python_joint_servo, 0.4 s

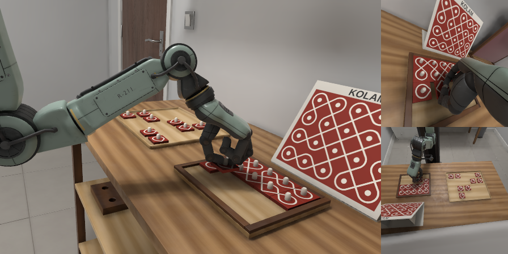R joints 24 3 117 -15 -86 21, 517 -229 44, 0 0 -100, 66 -75 0, 0, tips 23 43 128, 25 69 130, 8 54 76, -13 51 67. Torso joints 583. Base. Camera 13 -619 340, 66 68 -31, 73 -68 7
arm.servo_j([0.414, 0.052, 2.049, -0.257, -1.505, 0.372])
arm.gripper.move(0.000)
arm.move_thumb(0.023, 0.043, 0.128)
arm.move_index(0.025, 0.069, 0.130)
arm.move_middle(0.008, 0.054, 0.076)
arm.move_ring(-0.013, 0.051, 0.067)
torso.move(0.583)
base.move(0.000, 0.000, 0.000)

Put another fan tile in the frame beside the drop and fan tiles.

arm.servo_j([0.409, 0.044, 2.045, -0.268, -1.485, 0.388])
arm.move_thumb(0.023, 0.047, 0.126)
arm.move_index(0.025, 0.065, 0.128)
arm.move_middle(0.008, 0.053, 0.077)
